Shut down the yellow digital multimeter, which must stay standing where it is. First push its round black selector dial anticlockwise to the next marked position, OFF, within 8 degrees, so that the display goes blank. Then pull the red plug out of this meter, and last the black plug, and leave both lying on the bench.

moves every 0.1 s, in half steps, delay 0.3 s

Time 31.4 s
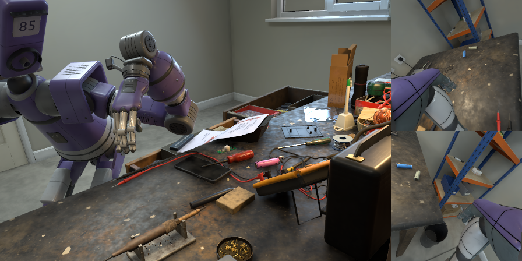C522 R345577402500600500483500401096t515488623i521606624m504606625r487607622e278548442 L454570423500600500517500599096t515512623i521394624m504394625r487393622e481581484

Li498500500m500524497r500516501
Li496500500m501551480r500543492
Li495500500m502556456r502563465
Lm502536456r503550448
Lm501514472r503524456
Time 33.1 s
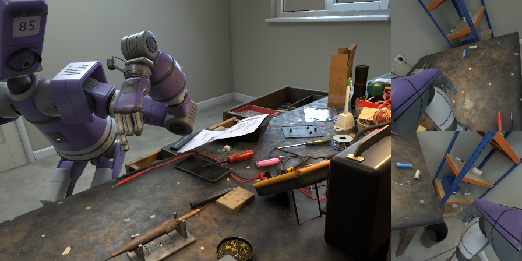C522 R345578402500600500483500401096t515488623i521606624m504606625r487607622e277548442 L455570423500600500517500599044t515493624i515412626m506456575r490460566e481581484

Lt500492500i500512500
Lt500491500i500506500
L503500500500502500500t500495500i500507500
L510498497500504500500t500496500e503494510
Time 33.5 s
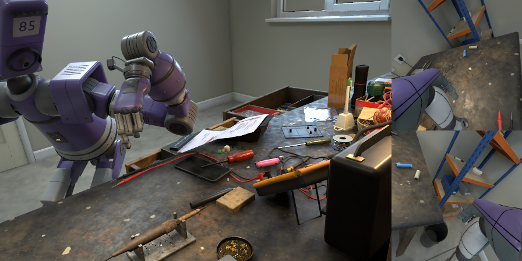C522 R345578402500600500483500401096t515488623i521606624m504606625r487607622e277548442 L455570423500600500517500599025t515481625i516426626m506456575r490460566e481581484

L522496493502508499500t500497499i500506499
L535494490500514497500t501483496i502517495m500500497r500500498
L546492487498518497500t500497499i500504499m500500499r499500500e502492503
L558492483498522497500t500502501i499497501r500500501e506484511
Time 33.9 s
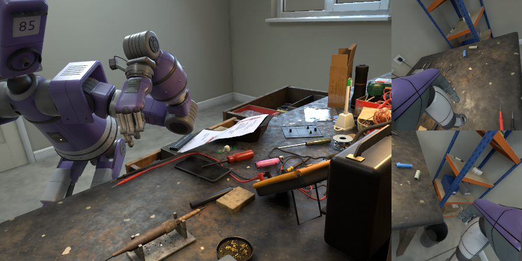C522 R345578402500600500483500401096t515488623i521606624m504606625r487607622e277548442 L457569422500600500519500598014t515474625i516434626m506456575r490460566e481580485

L568492483495524496500m500500502r500500501e505482506
L579492482492526496500m500500501e505480506
L585492482488528494500e506474508
L591494483484528492500e505476504
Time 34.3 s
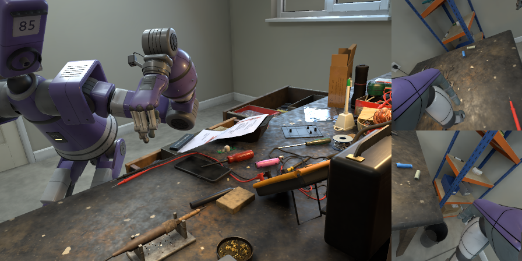C522 R345578402500600500483500401096t515488623i521606624m504606625r487607622e277548442 L468568419502600499533500594007t515469624i516438625m506456573r490460566e482578486

L596498484480528490500e504478502
R500500500 L599502484479526489500e503476500
L601504487476524486500e503474500
L597506491473522485500e503474500
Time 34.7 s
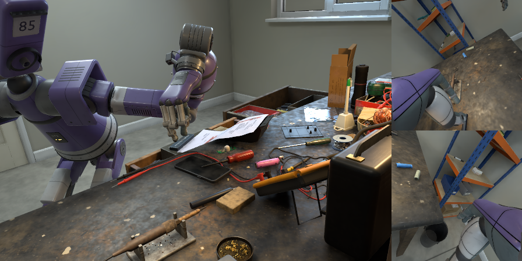C522 R345578402500600500483500401096t515488623i521606624m504606625r487607622e277548442 L486566415504599489551508585011t515472625i515436626m506456574r490460566e483573487

L595510495472520484500e501480494
L587512498472514481500e504482495
L578514500475510481500e500486497
L568516503478508482500e500486497
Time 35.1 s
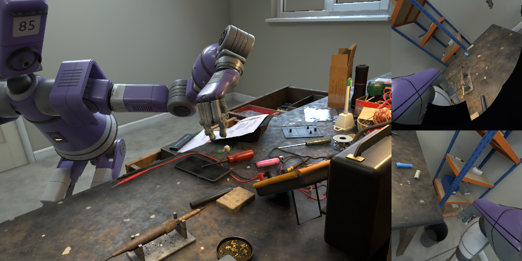C522 R345578402500600500483500401096t515488623i521606624m504606625r487607622e277548442 L508567412509595470567517573011t515472625i515436626m506456574r490460566e484567487

L559514505481508482500e502488496
L551514506485506484500e501488494
L541514504489502486500e501494494
L527506502491500489500e502496496
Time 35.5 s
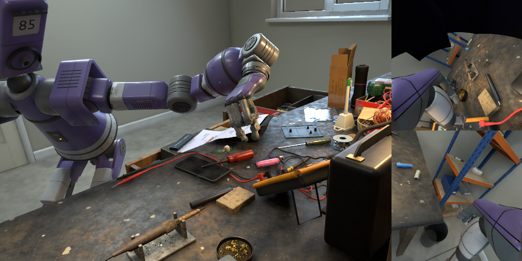C522 R345578402500600500483500401096t515488623i521606624m504606625r487607622e277548442 L524570411517586452574521564011t515472625i515436626m506456574r490460566e484563486

L515504503495500494500e500500500
L507502502e500500500
Le501500502
hold
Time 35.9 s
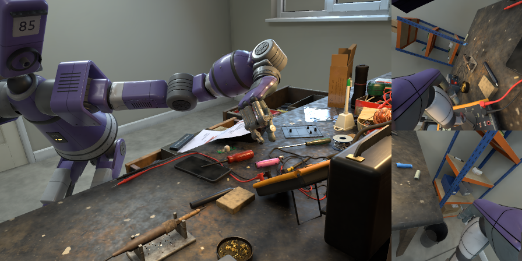C522 R345578402500600500483500401096t515488623i521606624m504606625r487607622e277548442 L532572412523580445578519560011t515472625i515436626m506456574r490460566e484561484

hold
L502506493495504494500
L504512489487508487500
L506518485482510481500
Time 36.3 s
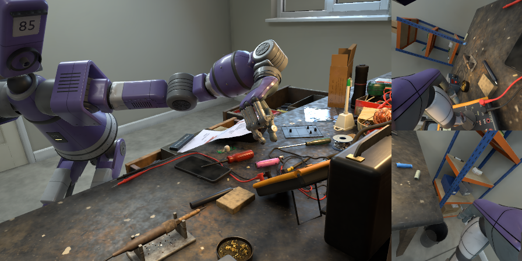C522 R345578402500600500483500401096t515488623i521606624m504606625r487607622e277548442 L533572412524580445578518560011t515472625i515436626m506456574r490460566e484561485

L507520482480510478500
L508522481480512475500
L510520480479512473500
L510520480479512476500
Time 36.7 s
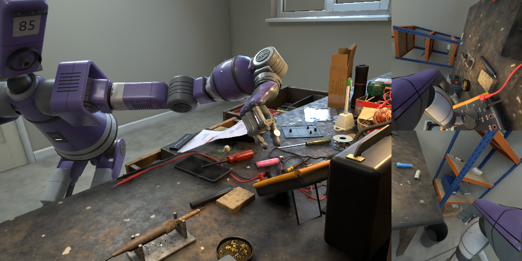C522 R345578402500600500483500401096t515488623i521606624m504606625r487607622e277548442 L534575409529572436583515554011t515472625i515436626m506456574r490460566e484564486

L509520483480512478500
L509520485481510479500
L506516488485508484500
L504508492491504489500
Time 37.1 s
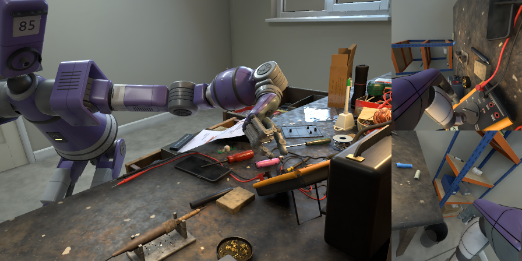C522 R345578402500600500483500401096t515488623i521606624m504606625r487607622e277548442 L536578404534555424589507545011t515472625i515436626m506456574r490460566e484568488

hold
hold
hold
L500506497
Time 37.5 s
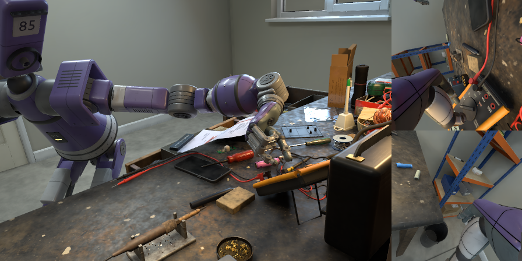C522 R345578402500600500483500401096t515488623i521606624m504606625r487607622e277548442 L537581402536544418592501540011t515472625i515436626m506456574r490460566e483570488

L502512493
L504512489500500503500
L503512490498496504500
L502510493498492507500
L502510496497486510500e500516523
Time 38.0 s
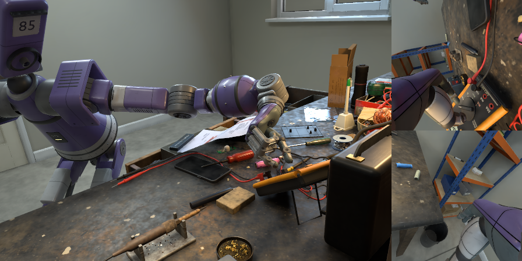C522 R345578402500600500483500401096t515488623i521606624m504606625r487607622e277548442 L537582401536544418591501540011t515472625i515436626m506456574r490460566e483570487

L499506496496482511500
L499502498493478513500
L499500498494478515500i500499500
L499500498494478515500i500499500
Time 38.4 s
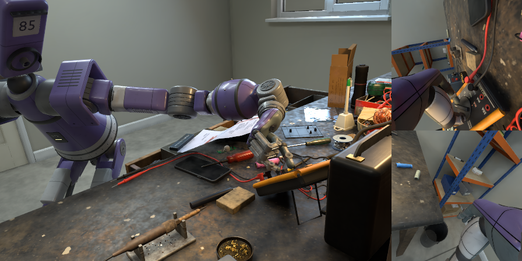C522 R345578402500600500483500401096t515488623i521606624m504606625r487607622e277548442 L538584400538545419589506545011t515472625i515436626m506456574r490460566e483571488

L497498500493478513500i500499500
L497498500493478513500
L497498500492478516500t500499499
L498500497492478516500i499499499
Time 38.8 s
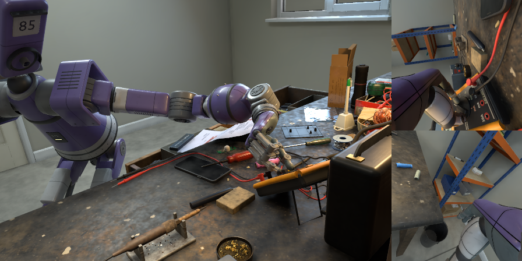C522 R345578402500600500483500401096t515488623i521606624m504606625r487607622e277548442 L538584399546546424579517559012t515473625i515435626m506456574r490460566e483577495

L498500497494478515500t501497499
L499500498494478515500e500498523
L499500498494478515500i500501500
L499500498494478515500t502492499i501507499m500500498r500500498
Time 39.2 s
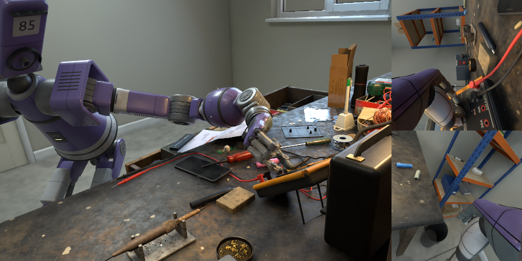C522 R345578402500600500483500401096t515488623i521606624m504606625r487607622e277548442 L538584399554547430566528570013t514473624i516434625m506456574r490460566e481581501

L499498498494480515500t502491498i501508498m500500497r500500497
L499498498494480515500t502493499i501506499m500500497
L499500498494480512500t501495499i500505499m500500497r500500497
L499500498495484509500t500506502i499495502m500500502r500500502
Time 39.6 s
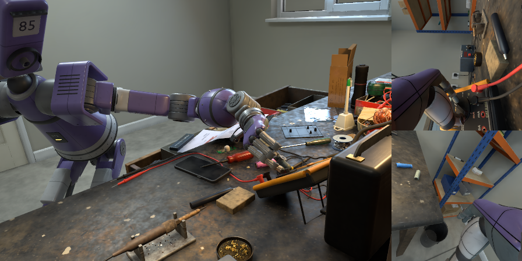C522 R345578402500600500483500401096t515488623i521606624m504606625r487607622e277548442 L538584399559551437550538578012t514472624i515434625m506456574r490460566e481580506

L499500498t500507502i499494502m500500502r500500503
Lt501508501i499493501m500500503
Lt500503500i499498500m500500502
hold
